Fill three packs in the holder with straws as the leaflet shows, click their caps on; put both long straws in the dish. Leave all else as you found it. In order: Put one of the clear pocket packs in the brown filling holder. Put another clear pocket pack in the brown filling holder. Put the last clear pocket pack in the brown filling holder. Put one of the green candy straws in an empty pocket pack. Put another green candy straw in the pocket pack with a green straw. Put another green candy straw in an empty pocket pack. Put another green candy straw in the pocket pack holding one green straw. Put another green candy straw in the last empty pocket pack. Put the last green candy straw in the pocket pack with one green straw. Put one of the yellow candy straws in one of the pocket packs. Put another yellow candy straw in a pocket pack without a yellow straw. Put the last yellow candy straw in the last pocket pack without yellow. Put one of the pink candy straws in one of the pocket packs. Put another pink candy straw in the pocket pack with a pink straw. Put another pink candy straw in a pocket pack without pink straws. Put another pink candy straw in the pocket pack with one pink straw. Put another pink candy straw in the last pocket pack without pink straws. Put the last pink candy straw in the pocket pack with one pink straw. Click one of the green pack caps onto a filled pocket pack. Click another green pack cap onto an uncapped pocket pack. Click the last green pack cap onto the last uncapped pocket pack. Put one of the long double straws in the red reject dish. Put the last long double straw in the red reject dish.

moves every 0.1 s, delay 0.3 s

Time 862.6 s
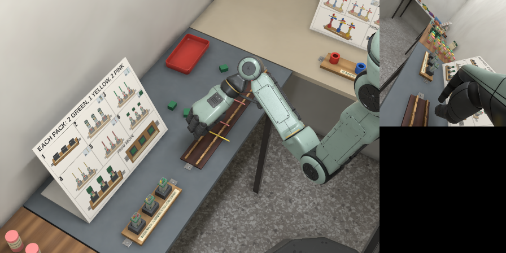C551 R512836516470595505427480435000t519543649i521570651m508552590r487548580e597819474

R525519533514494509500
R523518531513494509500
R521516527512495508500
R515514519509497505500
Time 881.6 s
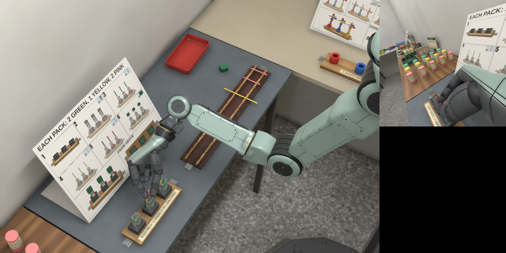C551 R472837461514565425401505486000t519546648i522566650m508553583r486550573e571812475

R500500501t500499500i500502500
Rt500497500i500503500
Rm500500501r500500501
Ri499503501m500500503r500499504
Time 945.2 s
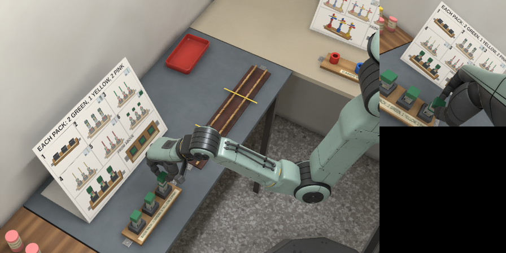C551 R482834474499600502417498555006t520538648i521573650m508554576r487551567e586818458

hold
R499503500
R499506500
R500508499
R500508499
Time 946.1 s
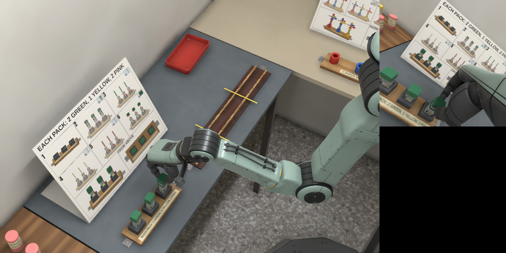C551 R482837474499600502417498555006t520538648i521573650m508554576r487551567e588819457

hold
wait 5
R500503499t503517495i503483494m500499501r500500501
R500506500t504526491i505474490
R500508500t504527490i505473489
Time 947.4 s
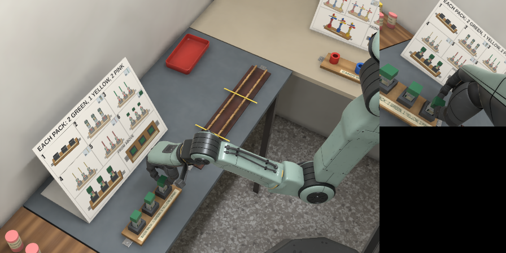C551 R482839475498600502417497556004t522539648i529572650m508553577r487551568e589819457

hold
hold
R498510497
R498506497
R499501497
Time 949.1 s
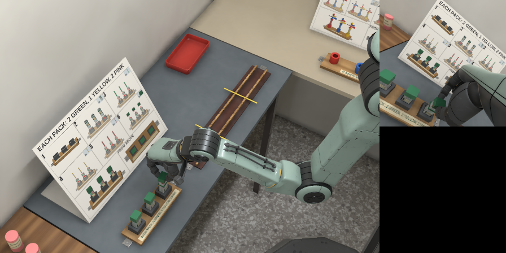C551 R483835475498600501419498559005t517539648i523572650m508554576r487551567e587819457

Rt502511497i502487496
Rt501511497i502488496
hold
R500501499500499500500t500511497
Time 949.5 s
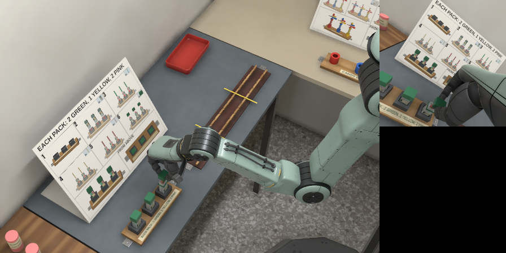C551 R483834475499600501421498561006t519538648i522573650m508554576r487551567e586818457

R499502499500498500500i501489497
R499502498500497500500
R499502498499497500500t501510498
R499503498499496501500
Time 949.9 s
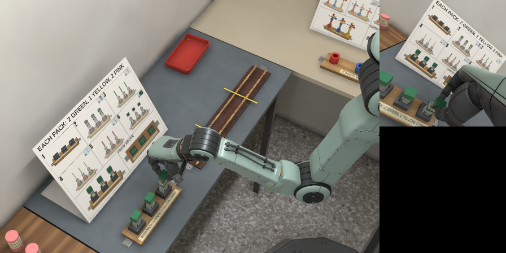C551 R483834475499600501420498560006t517538648i522573650m508554576r487551567e586818457

R499504498499496501500
R500505499
R500507499
R500509500
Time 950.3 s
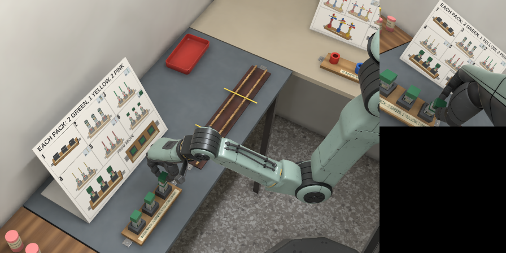C551 R483835474498600500417498556006t516538649i522572650m508554576r487551567e587819458

R500508500t501510497
R501506500
hold
hold
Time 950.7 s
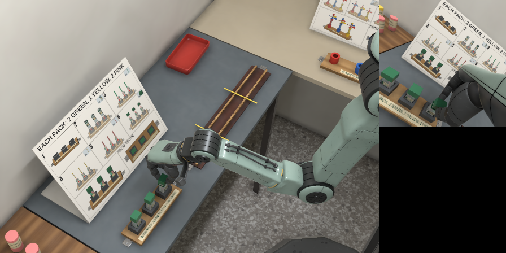C551 R482837474498600500417498555006t516538649i522572650m508554576r487551567e589819458

R500501500
R500496500
R500493500
R500491501
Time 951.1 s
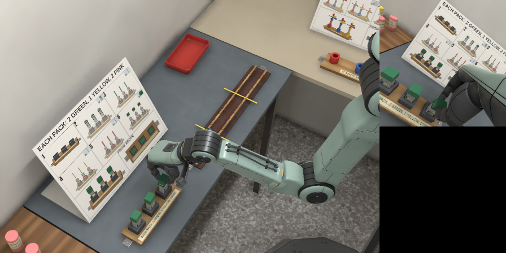C551 R482838474497600500417498555006t516537648i522572650m508554576r487551567e589819458

R501494500
R500497500
hold
hold
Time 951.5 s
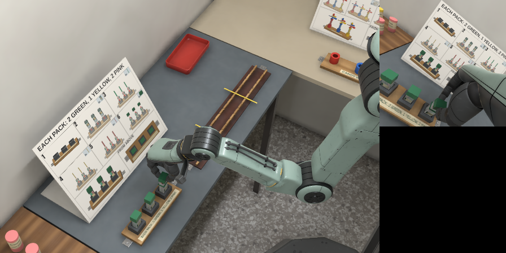C551 R482835474498600500417498555006t515537648i522572650m508554576r487551567e588819458

R500500500500501500500
R500500500500503500500
R499501500500504500500
R499501499501505500500
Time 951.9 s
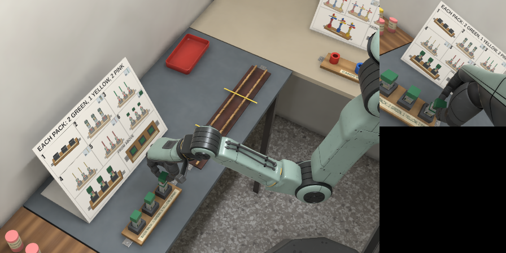C551 R482834474498600500417498556006t515537648i522572650m508554576r487551567e587819458

R500501499501505500500
R500501500500505500500
R499502500500505500500
R499503500500504500500
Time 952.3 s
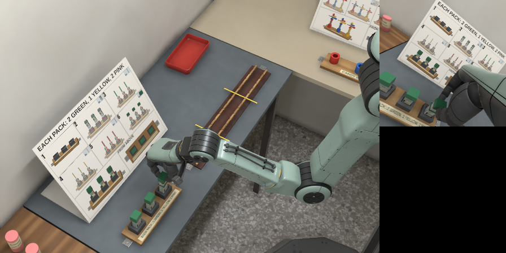C551 R482835474498600501420498561006t515537648i522572650m508554576r487551567e586818457

R500505500
R500507500
R500508500
R500507500
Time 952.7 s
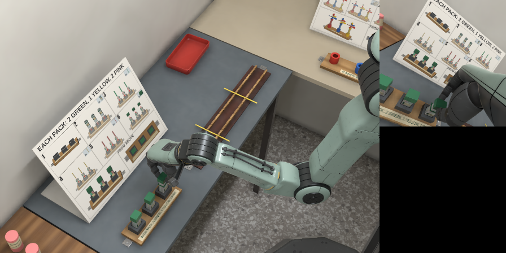C551 R482836474498600501425498566006t515537648i522572650m508554576r487551567e586818457

R500504500
hold
hold
hold
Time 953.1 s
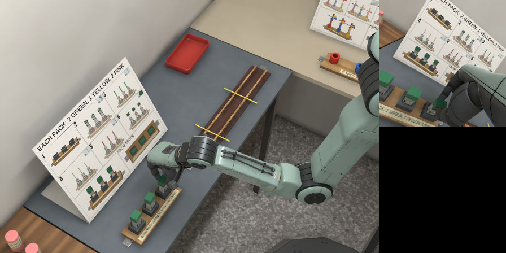C551 R482839474498600501424498566006t515537648i522572650m508554576r487551567e587819457

R500503500t502513497i502488496r500500501
R500506500t503520494i503480492m500500501
R500508500t504523493i503478491
R501511500
R501513500r500500499
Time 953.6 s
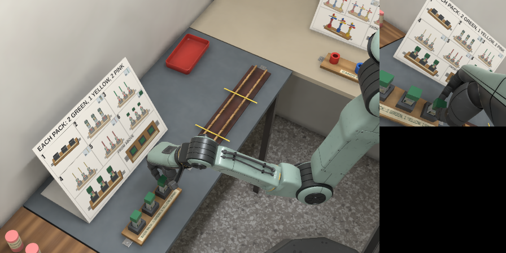C551 R482839474498600501424498566006t515538648i522572650m508554576r487551568e587819457

R501515500m500500499
Rt508523493i504480492
hold
hold
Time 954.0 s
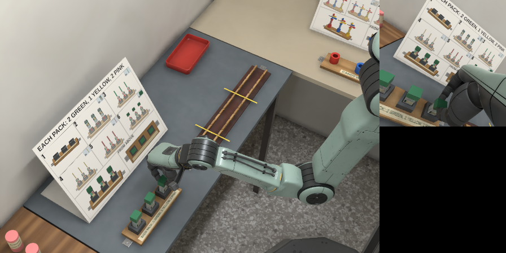C551 R482840474497600501425497566005t513538648i521571649m508554576r487551568e588819457

R500510500
R500506499
R500501499
R500496499
R500492499
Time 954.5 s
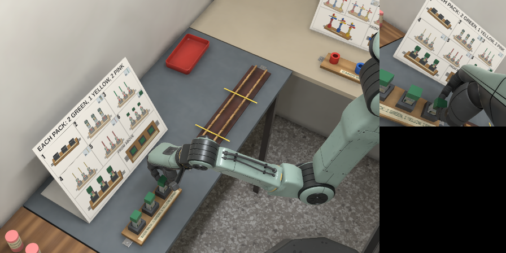C551 R482840474497600501425497566005t515539648i523571649m508554576r487551567e588819457

R500490499
R500494500
R500498501
hold
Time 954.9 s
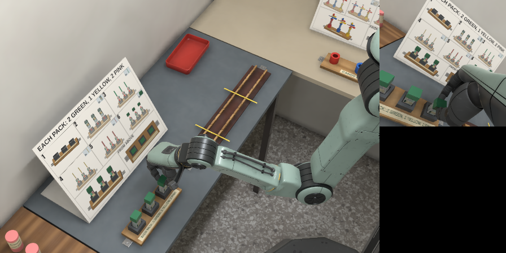C551 R482838474498600501424498566005t515538648i523571649m508554576r487551567e587819457

hold
R500502500
R500505500
R500506500
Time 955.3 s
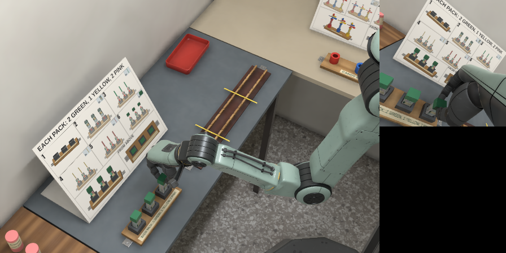C551 R482837474498600501424498565005t515538648i523571649m508554576r487551567e586818457

R500505500t504517495i501484495
R500503500t501506499i500495499
Rt500499500i501500500
Ri501500499
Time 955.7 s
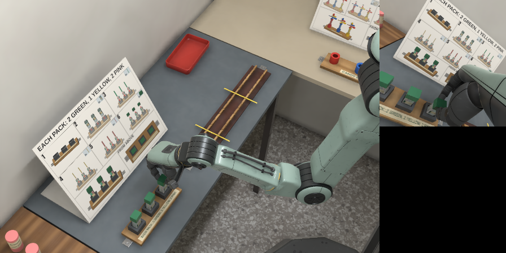C551 R482839474498600501424498566005t515538648i523571649m508554576r487551567e587819457

Rt500499500
Ri500501500
Rt501498500i500503500
Rt501497500
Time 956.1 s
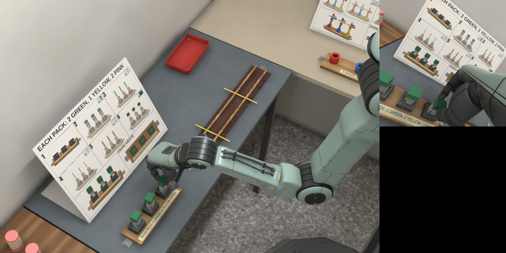C551 R482839474498600501424498566008t515536648i523573650m508554576r487551567e587819457

Rm500500501r500500501
Rt502499500i498502500m500499506r500498506
Rt503500500i498502500m500499507r500497508
Rt503500500i498502500m500500507r500497508
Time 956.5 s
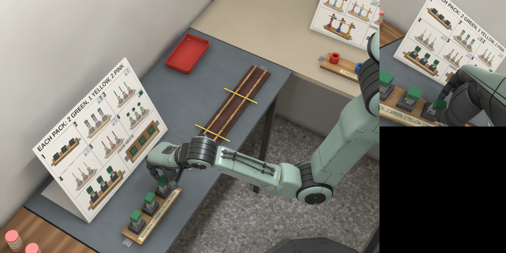C551 R482839474498600501424498565011t515534648i523575649m508554576r487551567e587819457

Rm500500503r500499506
Ri499501500m499500503r500500504
Rt501500500m499500503
R500499500
